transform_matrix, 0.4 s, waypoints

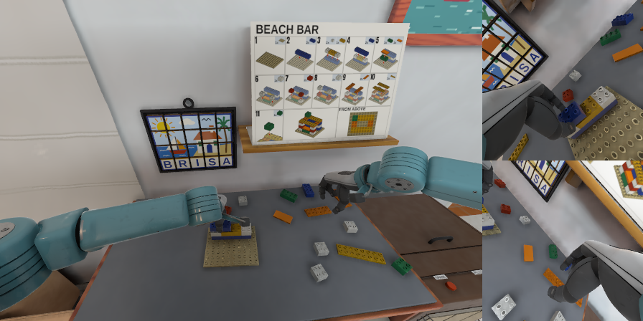R 444 -377 153, 0 0 -100, 100 0 0, 25, tips 15 19 124, 15 75 125, 6 43 74. L 517 -59 81, 0 0 -100, -97 25 0, 15, tips 15 -25 124, 15 -66 125, 7 -45 63. Base. Head -16 34. Camera 166 -24 548, 80 -23 -56, -28 -96 0
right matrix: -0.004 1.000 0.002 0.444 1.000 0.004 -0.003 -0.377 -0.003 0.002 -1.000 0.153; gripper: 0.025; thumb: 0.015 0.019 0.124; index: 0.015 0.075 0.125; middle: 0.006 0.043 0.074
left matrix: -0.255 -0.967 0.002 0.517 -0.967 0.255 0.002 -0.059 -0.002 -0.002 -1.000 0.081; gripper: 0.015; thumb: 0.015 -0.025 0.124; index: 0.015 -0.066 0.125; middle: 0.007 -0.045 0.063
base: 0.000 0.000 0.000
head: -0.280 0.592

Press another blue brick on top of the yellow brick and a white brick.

right matrix: -0.004 1.000 0.002 0.445 1.000 0.004 -0.003 -0.377 -0.003 0.002 -1.000 0.152; gripper: 0.026
left matrix: -0.242 -0.970 0.001 0.517 -0.970 0.242 0.003 -0.059 -0.003 0.000 -1.000 0.084; gripper: 0.000; thumb: 0.017 -0.047 0.118; index: 0.018 -0.045 0.118
head: -0.278 0.592
